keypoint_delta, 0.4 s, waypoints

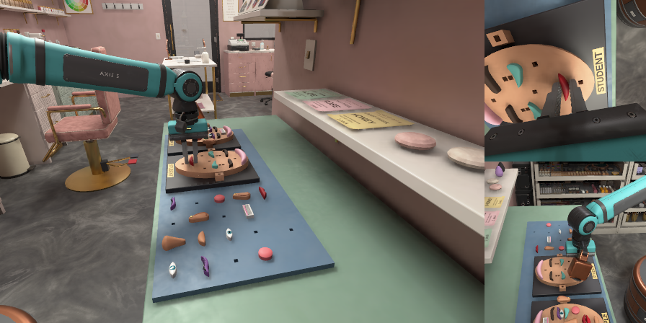R -161 358 760, 0 100 -1, -98 0 -22, 16. Camera 418, 0 43 90, 100 1 0

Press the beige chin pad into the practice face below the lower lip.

R506474478500501501499501502
